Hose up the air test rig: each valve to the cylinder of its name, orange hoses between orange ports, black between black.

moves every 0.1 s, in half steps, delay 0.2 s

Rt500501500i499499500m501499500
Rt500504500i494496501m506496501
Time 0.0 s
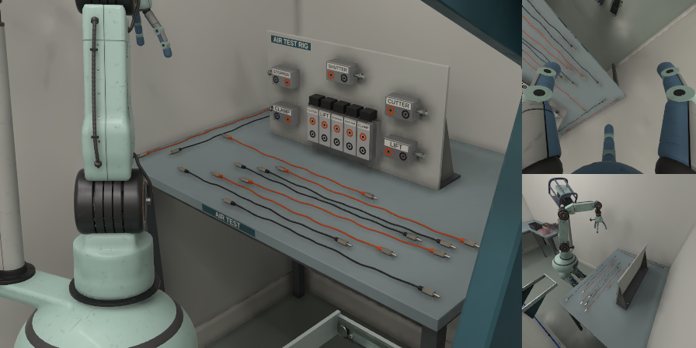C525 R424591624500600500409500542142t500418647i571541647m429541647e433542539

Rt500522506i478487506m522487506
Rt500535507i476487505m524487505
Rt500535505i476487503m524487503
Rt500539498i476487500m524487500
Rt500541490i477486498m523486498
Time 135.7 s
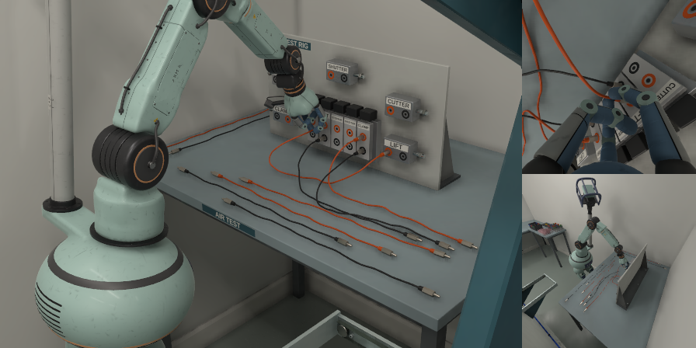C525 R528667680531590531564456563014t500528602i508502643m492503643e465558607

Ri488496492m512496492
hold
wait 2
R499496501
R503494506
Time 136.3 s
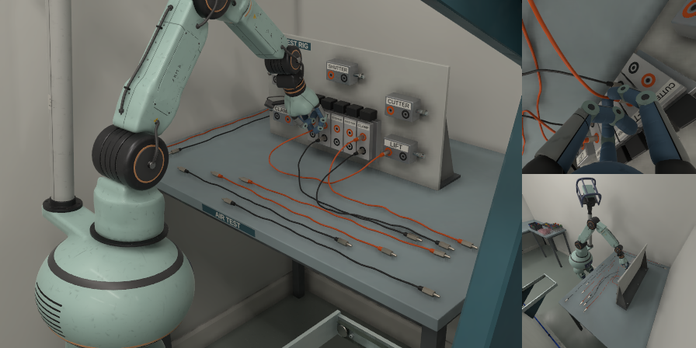C525 R528667680531590531564456563013t500529602i507502642m492502642e465558607

R509496508
R512498511t500499499
R513500512i489500494m511500494
R514500514t500500501i489502495m511502495
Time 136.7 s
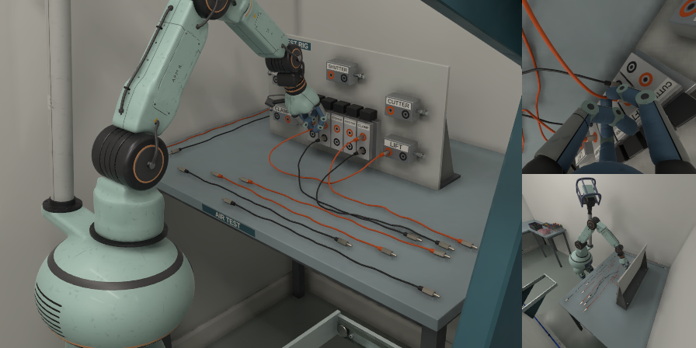C525 R529667681531590530565457563014t500529602i507498640m492498641e466559608

R517500517i490504497m510504497
R519500518i491505498m509506498
R520502519t500500498i492508500m508508500
R522502521
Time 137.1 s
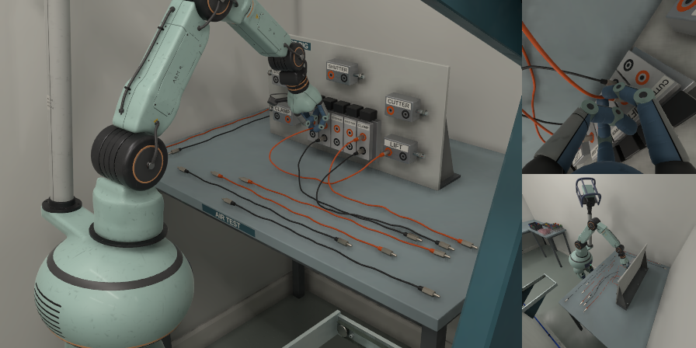C525 R530666683531590530565457563018t500528603i507492638m492492638e467561609

hold
hold
hold
hold
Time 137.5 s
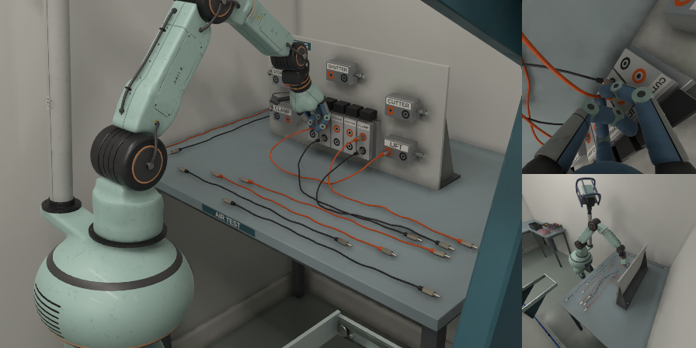C525 R532667684531590530565457563020t500528600i508489637m492490638e468562610

hold
R503498506
R494498497
R490500493
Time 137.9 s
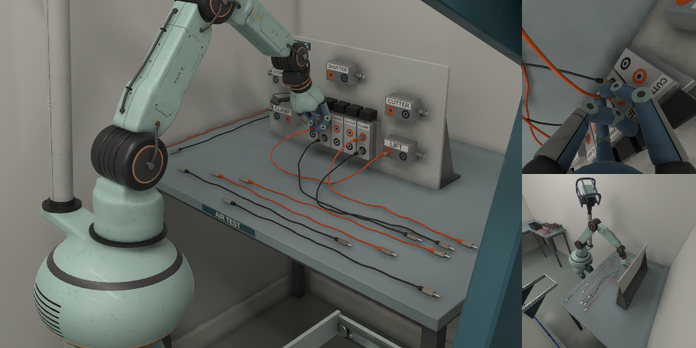C525 R532667684531590530565457563019t500528600i507490638m492491638e468561610

R490498490t500500499
R491498492t500499499i491504497m510504497
R493498493i490501495m511500495
R493498496i489499494m512498494
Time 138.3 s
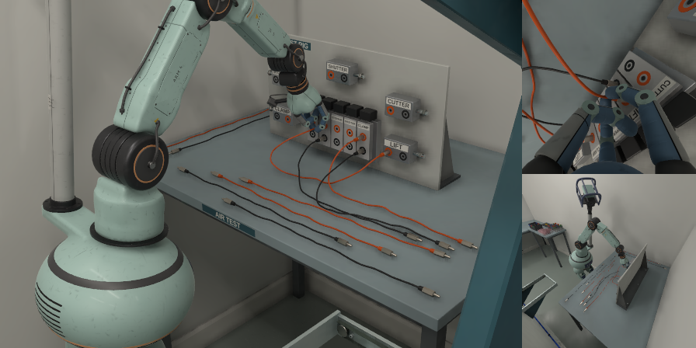C525 R530667682531590531565456563013t500528600i508500642m492500642e466559608

Ri487496491m513497492
Rt500501501i490497494m508499496
Ri489496493
Rt500501501i506504500m492504500
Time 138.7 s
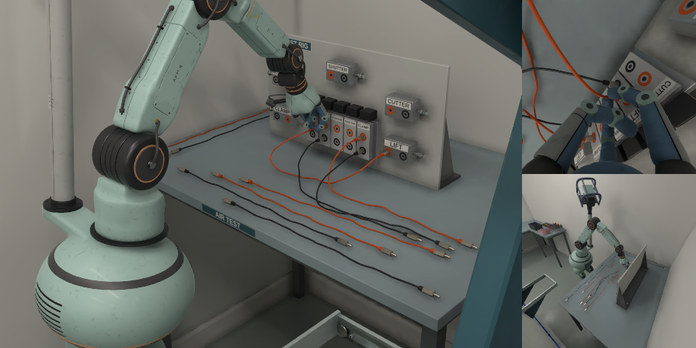C525 R529667682531590531565456563013t500528600i507502642m492502643e466559608

Rt500501502i507504499m493504499
Ri507503499m493503499
Rt500499499i508505502m492505502
Ri504503504m497503504
Rt500499498i500502503m501502503
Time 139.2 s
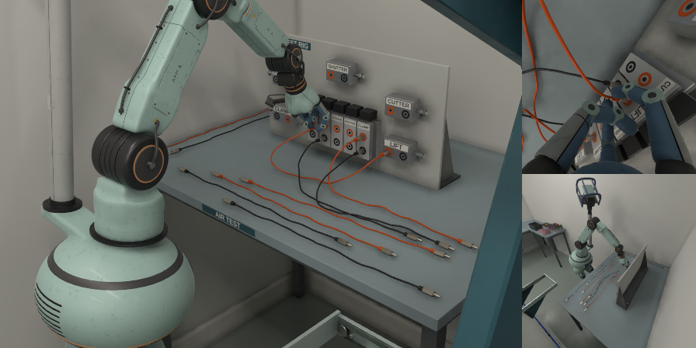C525 R529667681531590531565456563024t500529602i514506642m485506642e466559607

Ri498501502m502501502
Ri498501502m502500501
Rm501500501
Rt500500501
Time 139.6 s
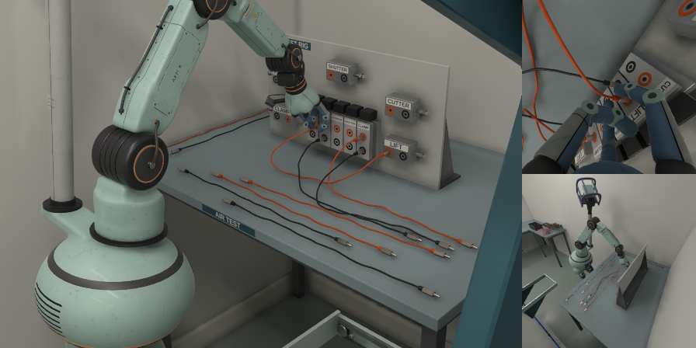C525 R529667681531590531565456563026t500528600i515509646m484509646e466559607

Rt500501502
Rt500501502
hold
R500498500t500500501
R498486496
R494470492
R490456485
R487448476500502500500
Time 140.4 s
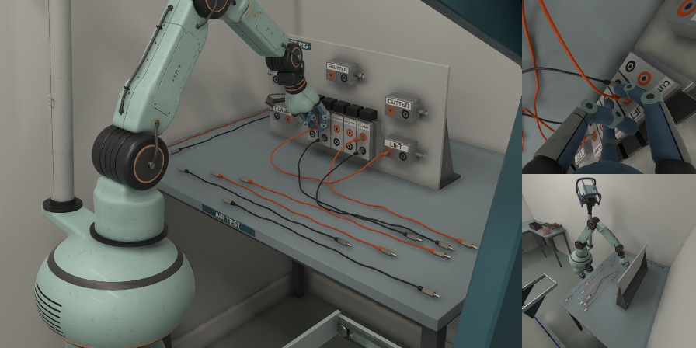C525 R528664681531590531564456563026t500528602i515509647m485508646e464557606

R489446456
R491450437499506501500
R502462419496516504500
R516472408494526506500
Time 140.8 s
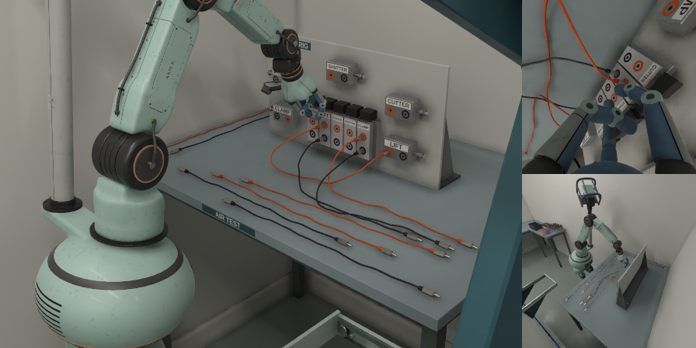C525 R526653673532590530565456562026t500528602i515509647m485508646e458550596

R526484409494532506500
R532492409495534509500
R535498417495536509500
R536500424495536509500
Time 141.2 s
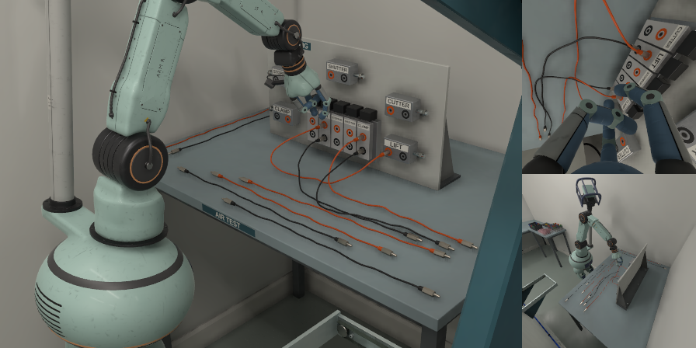C525 R530648653533592521578461548026t500528603i515509647m485508646e455546588

R538502426495536509500
R538504428496534507500
R538506434497534509500
R540506435497536509500
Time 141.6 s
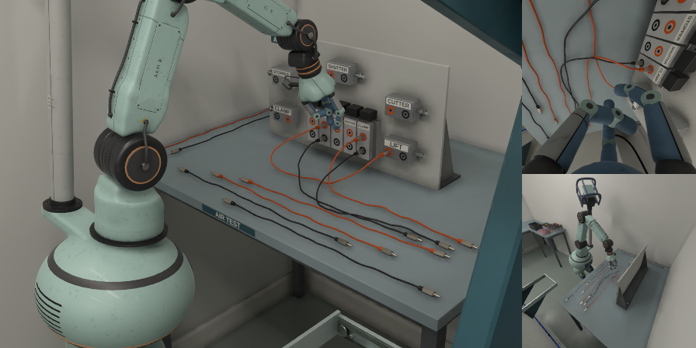C525 R538648636531595510591468527026t500528602i515509647m485508646e457546586

R540508435497536509500
R540508438499534507500
R541508437500536508500
R541508437500536508500
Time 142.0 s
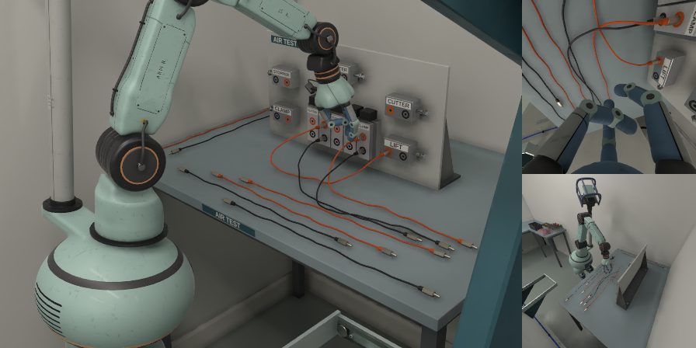C525 R547650621525597501597475502026t500528603i515509647m485508646e463549586

R541510440500534508500
R545512438500534508500
R545512438502534507500
R547512437502534507500
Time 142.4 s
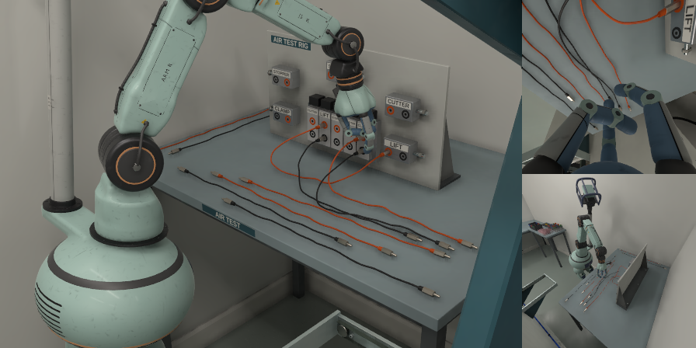C525 R556652607518598496595482475026t500528602i515509647m485508646e472553585

R548514435504534507500
R549518431504536507500
R552522428504534507500
R555524428504534507500
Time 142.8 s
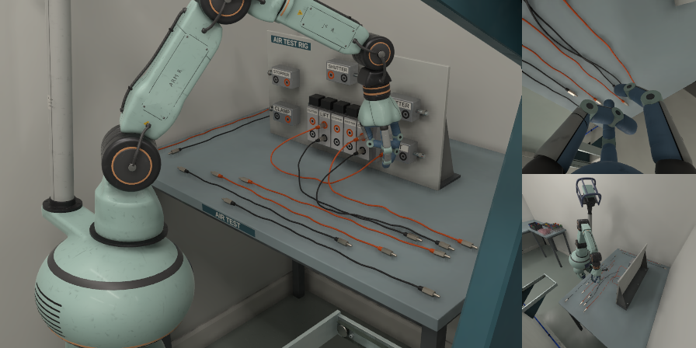C525 R566655593510599495586488450026t500528603i515509647m485508646e483559581

R556526427503532506500
R555530428504528504500
R551534432503522503500
R543536444501514501500
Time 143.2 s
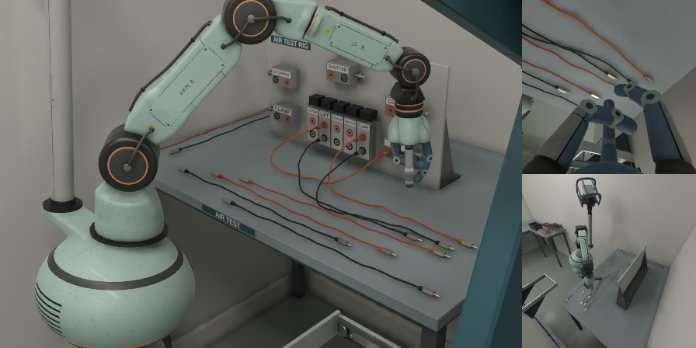C525 R578660577504600496571495430026t500528602i515509647m485508646e496570574

R534536458
R525536468501502499500
R517534480
R507530490
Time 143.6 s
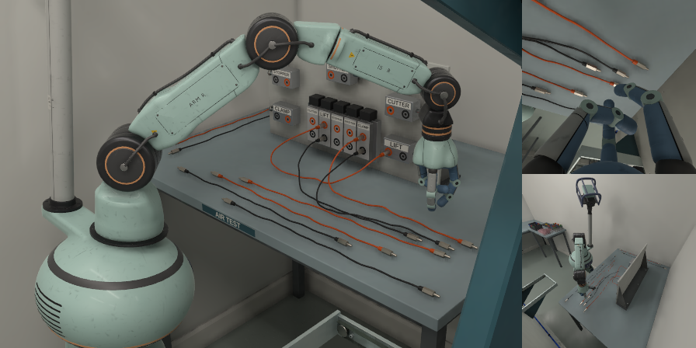C525 R587668566502600498565497424026t500528602i515509647m485508646e504579569

R503516497
hold
hold
hold
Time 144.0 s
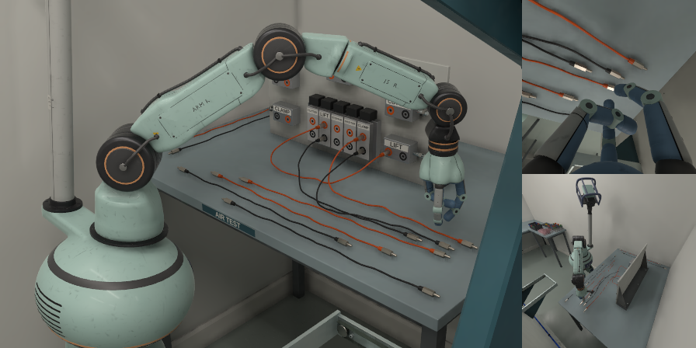C525 R589673564502600498564497424026t500528603i515509647m485508646e506581568

R500514508499498501500
R500530514499496501500
R500542517500494500500
R500546514499494499500
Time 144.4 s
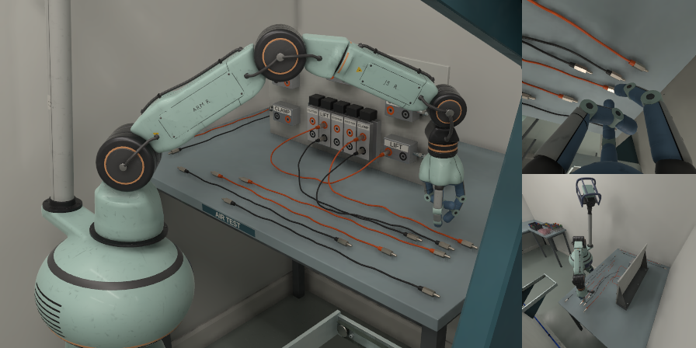C525 R589676565502600497566497425026t500528602i515509647m485508646e507583569

R500546511500496500500
R502538507
R500530503
R500524500
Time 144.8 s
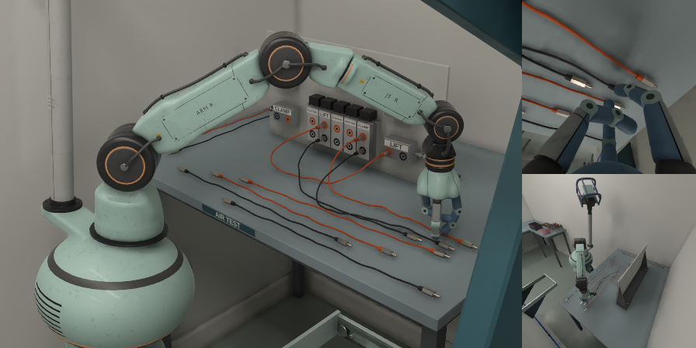C525 R589686568502600497568497427026t500528603i515509647m485508646e509587570

R500516500
R500510500
hold
hold
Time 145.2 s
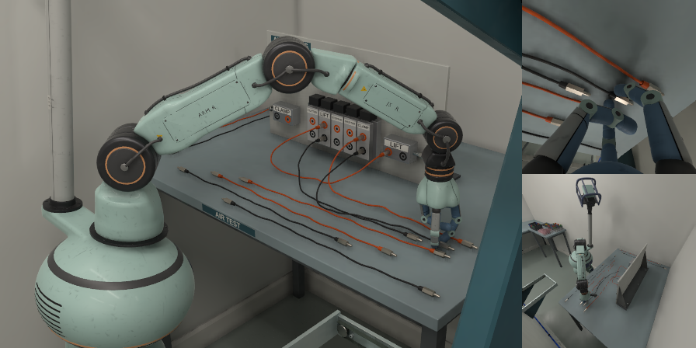C525 R589690568502600497568497427026t500528602i515509647m485508646e510589570

R500502500
R500504500
Ri501499500
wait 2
R500502500i502500501m500501501
R500500500
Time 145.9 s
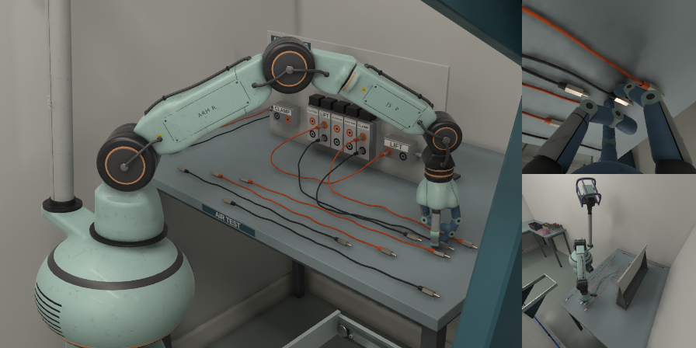C525 R589690568502600498568497427026t500528602i515508646m485508646e510589570

Rm500502502
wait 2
Ri488494494m499500499
Rm512493494
Ri488494493
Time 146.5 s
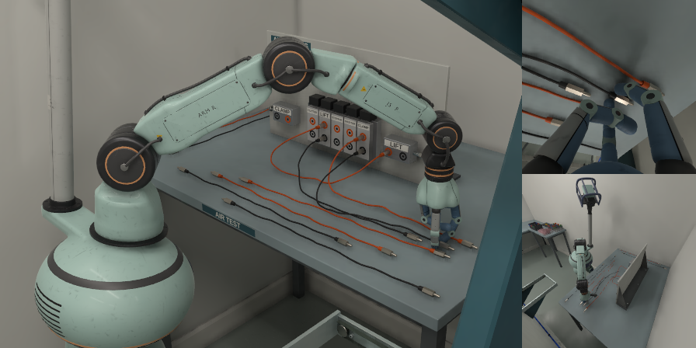C525 R589689568502600497568497427025t500528602i515508646m486509647e510589570

Ri489494494m511494495
Ri488496493
hold
Ri488499493
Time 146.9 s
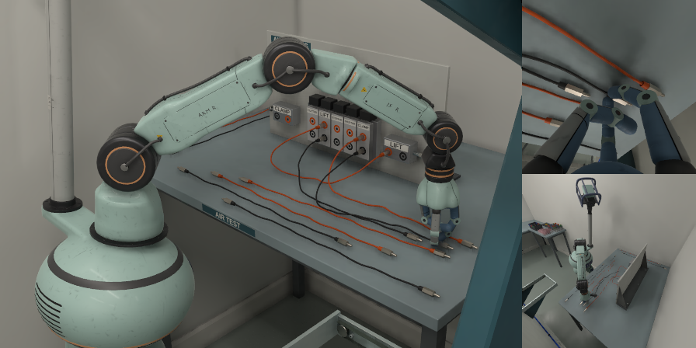C525 R589690568502600497568497427016t500528603i508501643m490503645e510589570

Rm508499496
Rt500499497
Ri489499494
hold
